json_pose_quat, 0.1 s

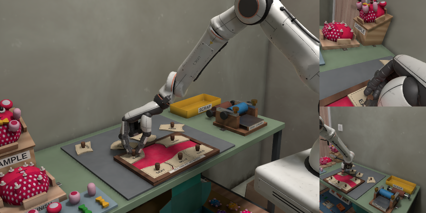R 623 363 851, -17 26 -95, 64 76 9, 7, tips 21 50 177, 34 78 178, 9 79 177, -15 61 79, -31 60 72. Camera -414 760 1416, 84 -42 -34, -46 -89 -4
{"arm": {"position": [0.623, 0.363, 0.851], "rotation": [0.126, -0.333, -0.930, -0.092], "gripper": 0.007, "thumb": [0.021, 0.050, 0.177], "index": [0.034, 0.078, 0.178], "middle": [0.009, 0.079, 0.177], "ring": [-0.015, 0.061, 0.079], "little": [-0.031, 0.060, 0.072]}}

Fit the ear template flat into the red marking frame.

{"arm": {"position": [0.623, 0.364, 0.850], "gripper": 0.009, "index": [0.034, 0.080, 0.178], "middle": [0.009, 0.081, 0.177], "ring": [-0.015, 0.062, 0.079], "little": [-0.031, 0.059, 0.072]}}
